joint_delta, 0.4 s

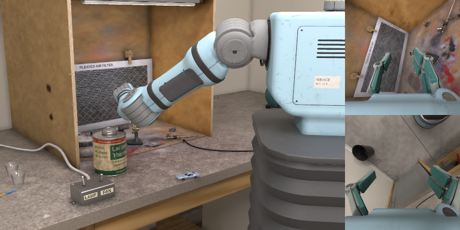R joints 68 22 46 9 -115 -16, 521 -387 1066, 0 0 -100, 0 100 0, 120. L joints 17 51 67 81 -21 82, 562 557 1053, 96 10 -27, -20 -47 -86, 55. Torso joints 428. Camera -885 244 1353, 97 11 -23, 11 -99 0

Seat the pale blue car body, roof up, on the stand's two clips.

R500500501499500500500 L334589617791516018497
